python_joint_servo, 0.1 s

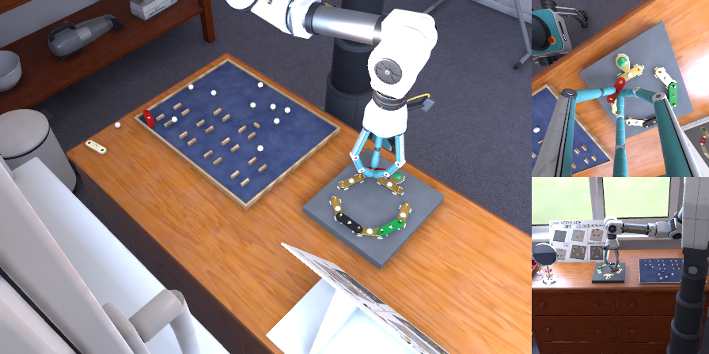R joints 18 31 -29 99 37 -99 68, 502 -283 61, -2 2 -100, 78 -62 -3, 5, tips 0 -18 198, 3 3 199, -5 3 199. Torso joints 547. Base. Camera 998 -736 837, -58 24 -78, 42 91 -3
arm.servo_j([0.319, 0.543, -0.506, 1.721, 0.654, -1.731, 1.189])
arm.gripper.move(0.005)
arm.move_thumb(0.000, -0.018, 0.198)
arm.move_index(0.003, 0.003, 0.199)
arm.move_middle(-0.005, 0.003, 0.199)
torso.move(0.547)
base.move(0.000, 0.000, 0.000)

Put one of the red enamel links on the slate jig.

arm.servo_j([0.338, 0.544, -0.529, 1.696, 0.660, -1.736, 1.150])
arm.gripper.move(0.008)
arm.move_thumb(0.000, -0.008, 0.195)
arm.move_index(-0.011, -0.006, 0.192)
arm.move_middle(0.010, -0.006, 0.193)
